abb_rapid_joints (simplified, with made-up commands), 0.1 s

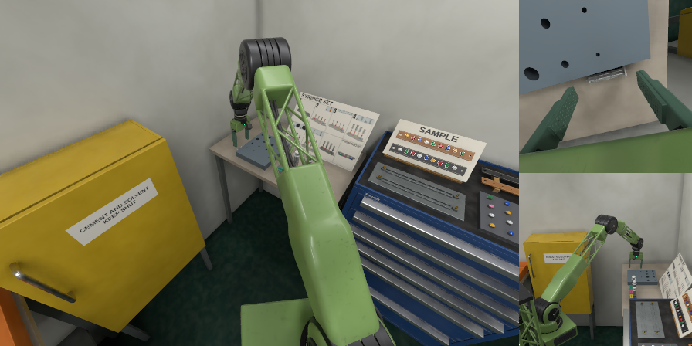R joints -12 55 76 3 51 -37, 1001 203 54, -4 3 -100, -73 68 5, 90. Torso joints 616. Base. Head -5 44. Camera 22 187 741, 72 -6 -69, -9 -100 0
MoveAbsJ [-11.6,54.6,76.0,2.8,51.1,-37.1], v10, fine, tool0;
g_MoveTo 89.5;
Set_torso [616.3];
Set_base [0.0,0.0,0.0];
Set_head [-5.2,44.0];

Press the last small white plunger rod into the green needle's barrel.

MoveAbsJ [-11.6,54.5,76.1,2.8,51.0,-37.0], v10, fine, tool0;
Set_base [-0.1,0.1,0.0];
